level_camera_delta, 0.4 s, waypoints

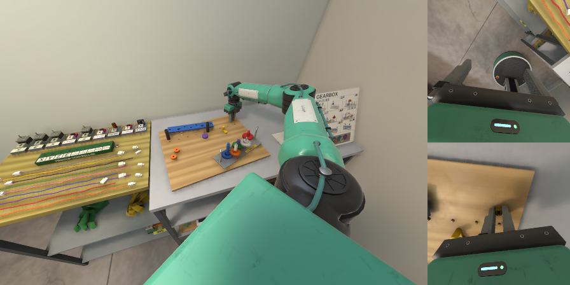R 120 553 788, 0 100 0, 78 1 63, 15. L -553 312 38, 0 100 0, 70 0 72, 110. Base. Head -46 44. Camera 579, 0 70 72, 100 0 0

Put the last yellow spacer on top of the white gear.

R502470489500500500485 L500500500500500500500 B500500500
